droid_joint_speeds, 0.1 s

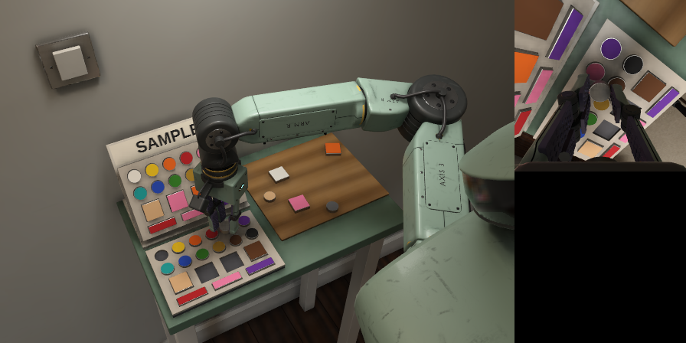R joints 46 104 -82 117 -73 91 -49, 633 104 60, -1 0 -100, -86 -51 1, 24. Torso joints 560. Base. Camera 63 354 833, 61 -35 -72, -51 -86 -1

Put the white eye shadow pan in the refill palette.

[-0.64, 0.00, -0.11, -0.38, -0.02, -0.01, -0.07, 0.85, 0.000, 0.000, 0.000, 0.00]
